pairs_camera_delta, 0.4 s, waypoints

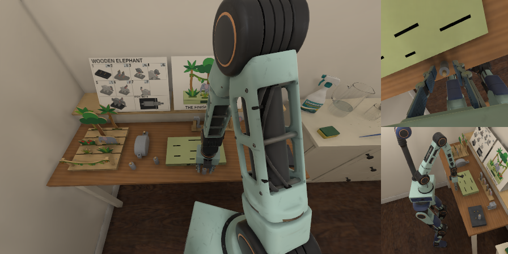R 72 212 729, 0 63 78, 99 9 -6, 46. Base. Camera 745, 0 -63 -78

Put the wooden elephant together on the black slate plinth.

position x=+0 y=+1 z=+0 grip=-37
